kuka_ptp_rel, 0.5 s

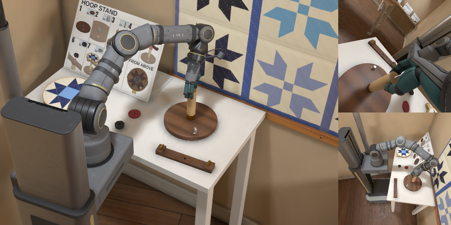R joints -4 63 -55 61 25 106 140, 439 -208 146, 0 0 -100, -100 6 0, 26, tips 12 19 105, 20 57 105, 5 57 105. Torso joints 540. Base. Camera -1040 -696 1425, 70 27 -66, 37 -93 1

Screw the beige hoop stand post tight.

PTP_REL {A1 -15.50, A2 -10.21, A3 -1.22, A4 21.59, A5 -16.39, A6 -26.64, A7 -28.32}
GRIP(37.6)
SET_thumb({thumb_x 0.2, thumb_y -10.5, thumb_z 0.2})
SET_index({index_x 0.2, index_y 10.0, index_z 0.1})
SET_middle({middle_x 0.0, middle_y 8.0, middle_z 0.2})
